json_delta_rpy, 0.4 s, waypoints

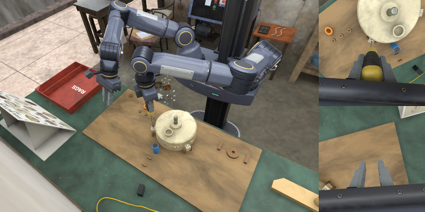R 570 -290 1045, 34 -6 -94, -17 -99 0, 24. L 516 -97 1070, 0 0 -100, 58 81 0, 29. Base. Camera 917 270 1673, -52 -41 -75, -56 83 -7

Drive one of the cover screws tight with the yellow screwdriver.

{"right": {"position": {"x": -0.3, "y": -0.2, "z": -0.5}}, "left": {"position": {"x": 0.5, "y": -0.2, "z": 5.2}, "rotation": {"roll": 0.1, "pitch": 0.1, "yaw": 12.0}, "grip": 0.00}, "base": {"forward": -0.3, "left": 0.9, "turn_left": 0.0}}
